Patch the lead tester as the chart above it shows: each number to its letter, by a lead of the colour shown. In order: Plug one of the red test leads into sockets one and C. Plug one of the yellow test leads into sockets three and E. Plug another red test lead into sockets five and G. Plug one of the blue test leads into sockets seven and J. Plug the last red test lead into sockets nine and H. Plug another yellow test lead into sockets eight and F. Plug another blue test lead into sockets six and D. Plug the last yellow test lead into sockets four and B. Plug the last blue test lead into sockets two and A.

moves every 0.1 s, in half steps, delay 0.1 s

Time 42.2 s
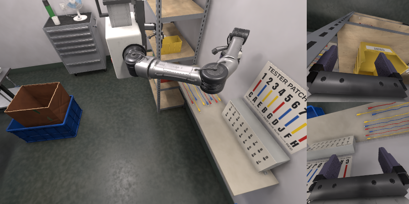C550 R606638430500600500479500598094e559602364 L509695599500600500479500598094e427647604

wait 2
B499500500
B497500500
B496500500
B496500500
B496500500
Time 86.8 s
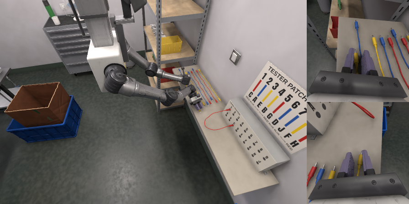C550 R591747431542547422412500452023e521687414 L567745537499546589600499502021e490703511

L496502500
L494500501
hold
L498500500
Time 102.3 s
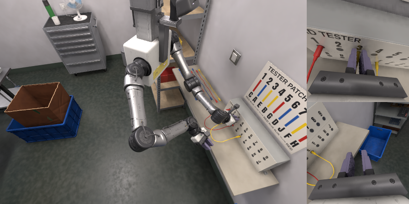C550 R578709333565547440432500427021e482657323 L638717387586548519522499402011e569696455

hold
L502500502500500500500
hold
hold
hold
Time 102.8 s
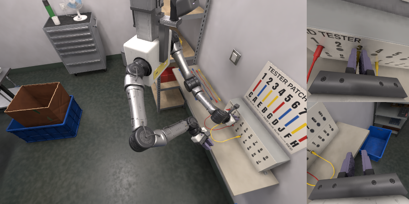C550 R578709334565547440432500427021e482657323 L638717387586548518522499402011e569696455

L500500500
hold
hold
hold
L500500500500500500510
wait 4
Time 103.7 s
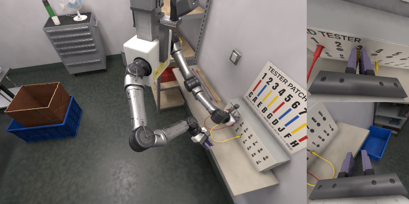C550 R578709334565547440432500427021e482657323 L638717387586548519522499402015e569696455

hold
hold
R501500506 L494492499
R500500516 L486482498502498498500
R500500534 L468472506502500498500
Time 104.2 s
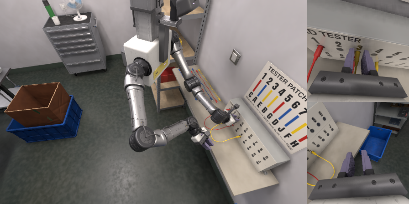C550 R578709334565547440432500427021e482657323 L637717387586548519522499402021e569696455

R500500548 L448464518
R499502561 L447470548500504500500
R499502563 L463486579500508500500
R501502562 L477498599502508500500
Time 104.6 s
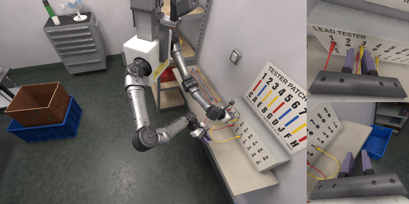C550 R578709344565547440432500426021e487660325 L628710391586547517520499402021e565703460

R501500562 L480500603502508500500
R501500558 L479502599500510500500
R501500558 L479502599500510500500
R501502560e545516521 L480502603502510500500
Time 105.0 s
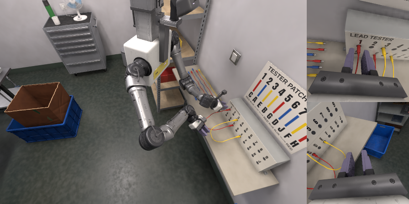C550 R578709357565547440432501427021e494664328 L623709412587547511513499401021e564716481

R501500562 L480500603502510500500
R501500558 L479500601500508500500
R500500554 L477502601500508500500
R499500544 L480502589
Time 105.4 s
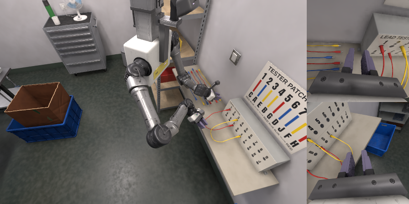C550 R578710370565547440432501427021e503668332 L618709434588547504505499400021e562723504

R499502530498500500500 L487500566500502498500
R502500514 L494498535
L497500512500500500500
hold
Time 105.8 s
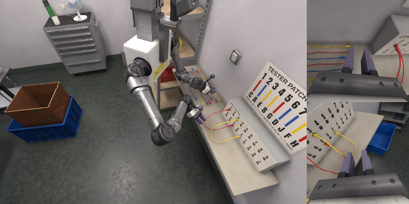C550 R578710377565546440432500427021e508671336 L614709449588547501502499400021e559725519

hold
hold
B499500503
B498498511
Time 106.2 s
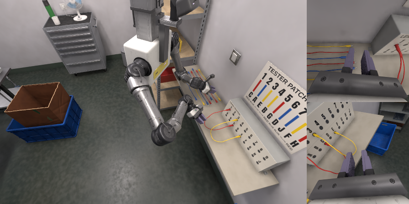C550 R578710377565546440432500427021e508671336 L614710449588547502502499400021e559725520

B496496523
B493494534
B491492544
B489490553
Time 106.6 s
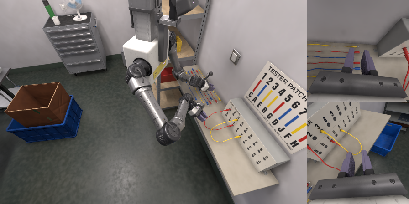C550 R582710384570546445438500421021e514671337 L613710458588547509510499401021e554725523

B487490561
B484490568
B482489573
B481489576
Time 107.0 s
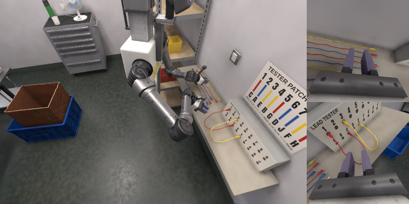C550 R589710402579546460454500411021e531671342 L605710481585547525529499404021e535725533

B480490578
B480492577
B480493575
B480494573
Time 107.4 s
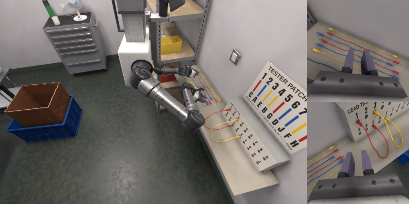C550 R592710428586546479477500403021e549671355 L589710508576547544551499414021e509725542

B481496568
B484498561
B486499553
B488499544
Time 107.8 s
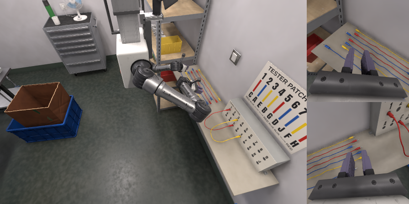C550 R589710451588547497496500400021e562671372 L570710529566547559567499425021e484725546

B491499533
B494500522
B497501511
hold
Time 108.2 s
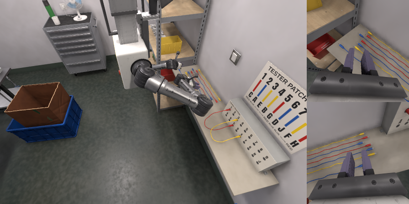C550 R586710462588546505505500400021e567671382 L560710537560547564573499432021e471725547

hold
hold
hold
hold
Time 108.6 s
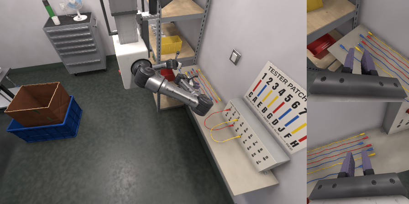C550 R586710462588546505505500400021e567671383 L560710537560547564573499432021e471725547

hold
hold
R518506500500506500500 L515506506500496500500
R540514497500516500500 L530514513500492500500
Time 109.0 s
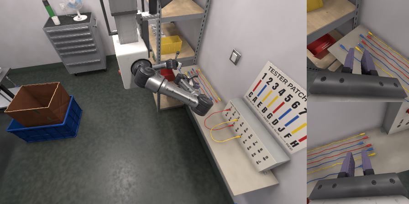C550 R586710462588546504505500400021e567671383 L560710538560547565574499432021e471725547

R565524490500530500500 L549522525500484500500
R580532479500546500500 L560528533500474500500
R575534469500554500500 L563532537500468500500
R563532467500556500500 L557532538500464500500
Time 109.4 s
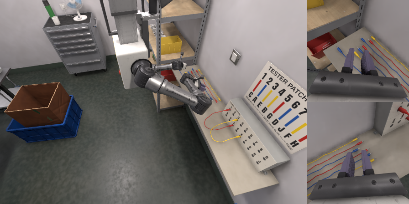C550 R601716459586546481478500402021e567674387 L571715544549547573583500444021e478724544

R548532466500558500500 L551534536500460500500
R539530469500558500500 L546534535500458500500
R531530474500556500500 L546534531500460500500
R528532479500556500500e503506562 L545534527500460500500
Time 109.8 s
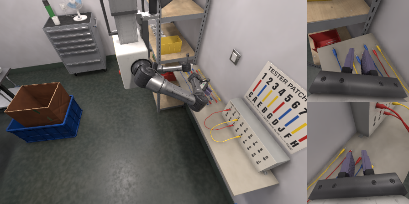C550 R611722452570547446439500421021e566680397 L582723552525547585596500472021e492720537

R525536489500556500500e511486577 L547538521500464500500
R526540499502554500500e504492588 L548544515498468500500
R521552504502546500500e488514588 L539552510498476500500
R511562505500532500500 L527560505500484500500
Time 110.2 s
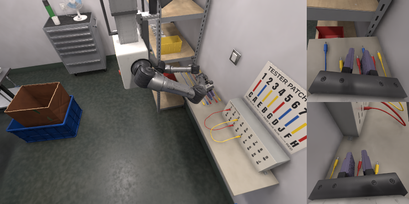C550 R617731450543547423412500452021e567680413 L593732556502547588600500498021e509711529

R500556504500516500500 L510552501500492500500
R500538502 L502534500
R502518502 L502516498
hold
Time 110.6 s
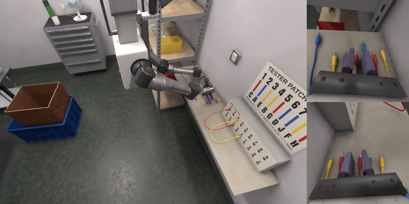C550 R618741450534546418408500462021e562685426 L595741557497547588600500503021e516706526

hold
R500500500
R500502500 L498502502
R502512500 L500510502500496500500
R502520500500502502500 L504518502500494500500
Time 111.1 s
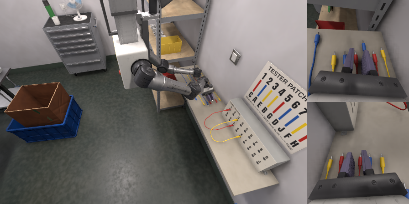C550 R618741450534547418408500461021e562685426 L595741557498547588600500503021e516706526

R502524500 L504522502
R500524500 L500524500
R498520500 L498520498
R500514500 L500514498
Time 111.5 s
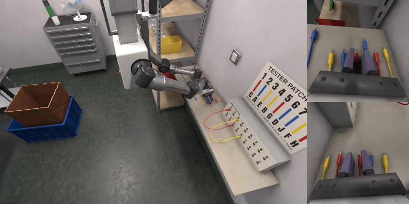C550 R619746450533547418407499462021e560687430 L595746557495547588600500506021e519703524

L502506500
R500506500
hold
hold
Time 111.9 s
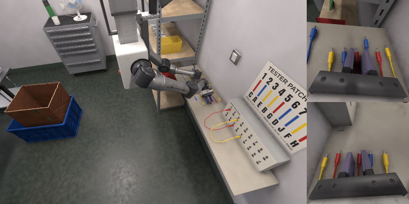C550 R619747450533547418407500463020e559687431 L595747557495547588600500506020e520702524

hold
hold
R500506500502498500480 L500504500498500500480
hold
hold
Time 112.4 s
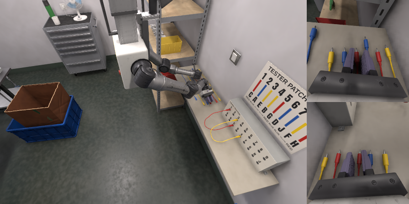C550 R619747450534546418407500462021e559687431 L595747557495547588600500506020e520702524

hold
L500504500
hold
R498500498 L496498500
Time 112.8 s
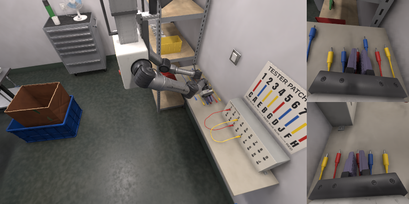C550 R619747450534547418408500462011e559687431 L596747557495547588600500506011e520702524

R496488498 L494488499
R496464498500496500500 L494468497500504500500
R502438498500486500500 L495444494500508500500
R504424496500474500500 L492428485502514500500
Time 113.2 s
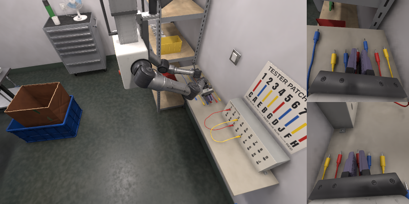C550 R618742451536547420409500459011e561686427 L594742556497548588600500503011e517705525

R501418488500464500500 L487420473502522500500
R494428483498456500500e529450406 L481428458500528500500
R492444479498450500500 L477442444500532500500
R488460481500448500500 L476456432502534500500
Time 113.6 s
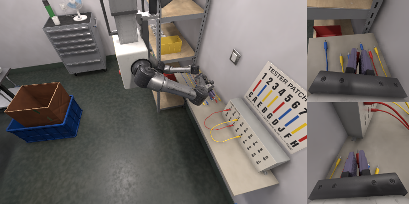C550 R618726448558547434425500434011e568678408 L591726549513548587599500486011e508712528

R484470486500448500500 L475466424502536500500
R477474491500446500500 L473470419502536500500
R471474493500446500500 L472472417502536500500
R463472494500448500500 L470472413500536500500
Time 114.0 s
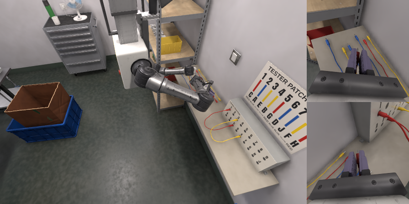C550 R613719445580547462457500410011e569669389 L586719532536547581591500459011e498718527

R453472493500448500500 L466472411500534500500
R444472488500452500500 L462472414500530500500
R440472483500458500500 L458474416500526500500e466516464
R447476480500470500500 L462478432500518500500e464516452
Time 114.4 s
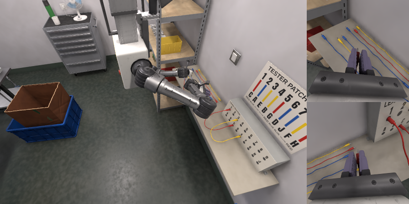C550 R602713443588547494493500400011e566662372 L578712513555547569579500438011e491722525

R462486482500482500500 L471484455500512500500e476510467
R481492490500490500500 L483490478
R494496499
hold
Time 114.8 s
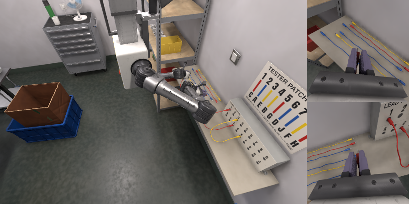C550 R595709440588547506506500400011e562658362 L572709504560547565574500432011e485724518

hold
hold
B501500498
B504499491
B509499480
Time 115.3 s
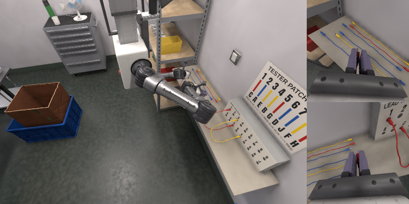C550 R595710440588547505506500400011e562658362 L572709504560547565574500432011e486724517

B513500470
B517500460
B522500452
B526501444
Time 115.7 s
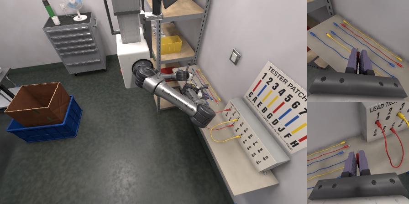C550 R598710430588547498497500400011e558658354 L581709496565547560568500426011e496724516

B529502437
B532504431
B534506426
B536508423
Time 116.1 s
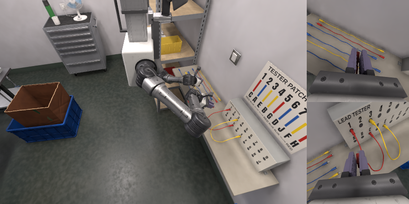C550 R601709408586547481479500402011e549658341 L597709476575547546553500415011e517724512

B536511421
B535513421
B534514422
B532516424
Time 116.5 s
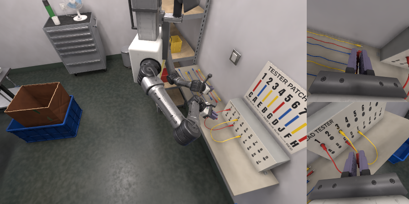C550 R600709383579547461456500410011e533658331 L612709450584547527531500405011e543724504

B529517428
B526517433
L498500500 B523517438
B519516445
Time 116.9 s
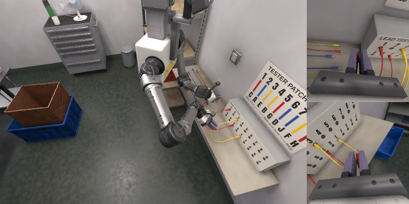C550 R593709365569547445437500422011e516658329 L619709428588547508509500400011e564724495

B515514454
B512511463
B508508472
B505505482
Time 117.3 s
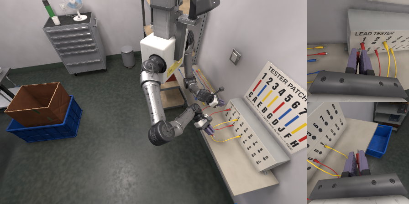C550 R585710356560547435426500432011e504658331 L620709414588547495495500400011e576724489

hold
hold
hold
hold
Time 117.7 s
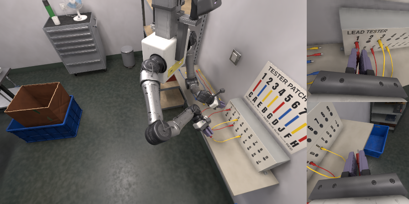C550 R583709353558547433424500435011e501658332 L620709411588547492491500400011e578724487

hold
R519500490500494500500 L499498492
R544500479500486500500 L498496482
R577500467500472500500 L498494468
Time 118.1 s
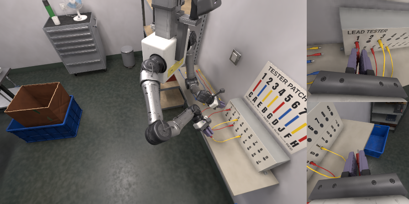C550 R585710353559547434425500433011e501658332 L620709410588547492491500400011e578724487

R603502464500456500500 L499492458
R616502473500444500500 L499492456
R615502485500436500500e534470500 L501492456
R608500496500432500500e543472503 L503492455e516480462
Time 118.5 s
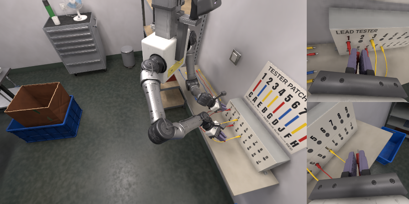C550 R605710346575547454448500415011e506654331 L620708402588547492492500400011e578721479

R598500497500432500500e545480507 L505490453e520476461
R586500494502434500500e550490510 L507490455e522474463
R576504491502440500500 L507492457e516476464
R566518480500452500500 L509492457e512476464
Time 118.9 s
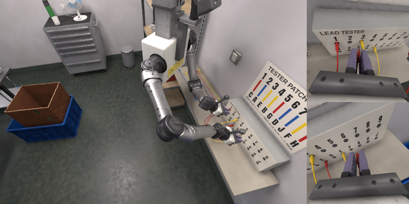C550 R627710345588547496495500400011e516649333 L621706392588547493492500400011e581716471

R558538475500464500500 L511492456e518472464
R538566482500480500500 L513490456e526468465
R521588492 L513492458e522468467
R510588501 L514494462e510472469
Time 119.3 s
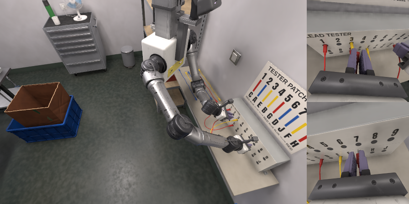C550 R640718340586547521523500403011e528659339 L623704382588547492492500400011e585710463

R506576503 L514494464
R504552502 L511494473
R504532500 L508496483
hold
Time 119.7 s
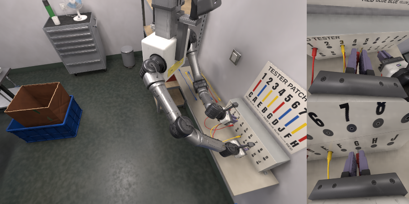C550 R642734340586547520523500403011e532672347 L626703375588547493492500400011e587704457

R500504500
hold
hold
R506502501 L500498500
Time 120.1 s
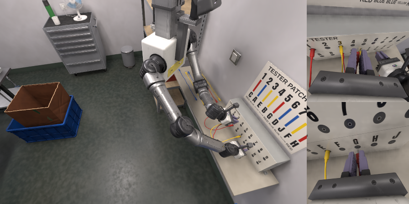C550 R642736340586547520523500403011e533674348 L627702374588547492491500400011e587704456

R512502503500500498500
R515502504
R515500504
R519498506
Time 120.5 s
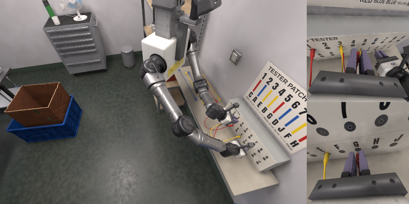C550 R644736341586546520523500403011e535675350 L627702374588547492491500400011e587704456

R523496507
R527494511 L502500500
R528492513
R526490513
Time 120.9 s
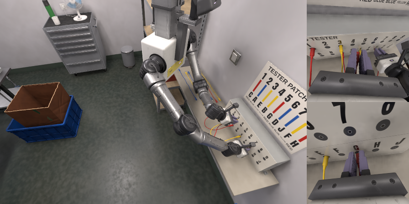C550 R646736342586548520523500403011e538674352 L626702374588547492491500400011e587704456

R523492511
R511494507
R507496505
R507496505
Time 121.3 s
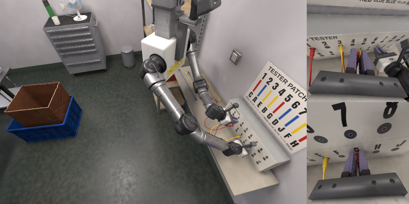C550 R647736342586548520523499403011e540674352 L626702374588547492491500400011e587704456

R507496505
hold
hold
R502500500500500500500
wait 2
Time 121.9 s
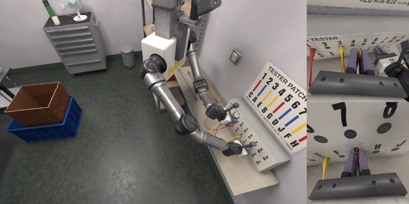C550 R647736342586547520523500403011e539674352 L627702374588547492491500400011e587704456

hold
R502500502500500500510
hold
hold
hold
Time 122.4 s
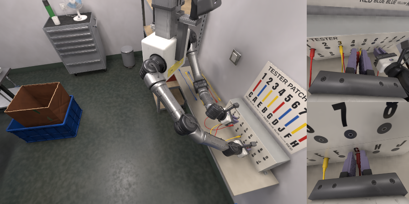C550 R648736342586547520523500403019e539675352 L627702374588547492491500400011e587704456

R496494498
R488484497
R477466497502500498500
R469438493
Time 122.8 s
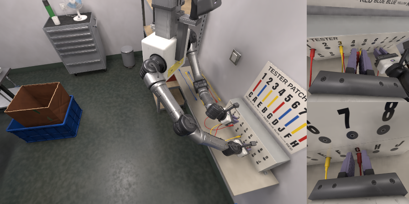C550 R646734342586547520523500403021e537673350 L627702374588547492491500400011e587704456

R463416492500500500500
R464402488500504500500
R459412479500518500500
R443442458500542500500
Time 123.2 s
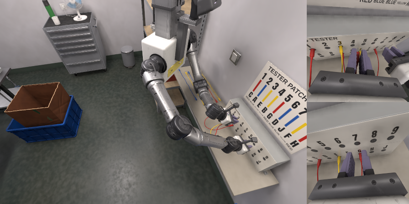C550 R638715340587546517519500402021e527659339 L627702374588547492491500400011e587704456

R425472442500560500500
R414490435502566500500e435478477
R410498436502568500500e434494483
R400502437500568502500
